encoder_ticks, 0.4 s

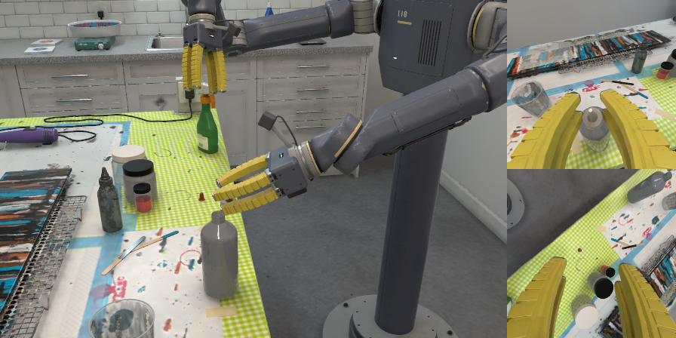R joints 75 36 -51 91 -138 116 -96, 691 -198 285, 23 35 -91, 92 21 32, 72. L joints 93 30 -116 62 -15 15 -73, 900 160 205, 68 -60 -43, -66 -75 0, 27. Camera 1332 784 610, -57 -71 -42, -78 63 -1
2903,2462,1467,3081,477,3372,952,72,3104,2384,727,2749,1876,2216,1220,27

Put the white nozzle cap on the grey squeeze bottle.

2903,2462,1467,3081,477,3371,952,71,3058,2367,784,2706,1871,2219,1186,19
